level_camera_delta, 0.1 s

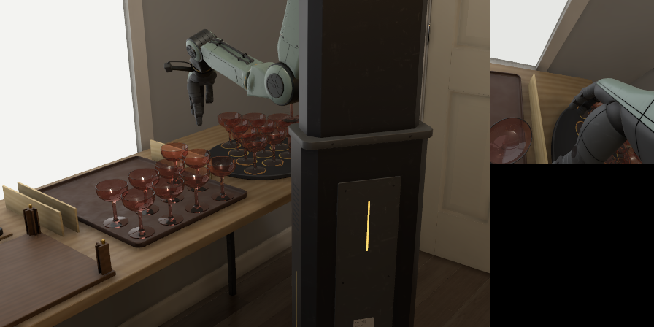R -158 529 1832, 0 100 0, -11 0 99, 96, tips 20 -1 149, 31 114 150, 9 113 150, -13 48 79. Camera 1509, -1 35 94, 100 3 0

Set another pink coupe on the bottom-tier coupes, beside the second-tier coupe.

R459524476500500501501i500500500m500500500r500500500
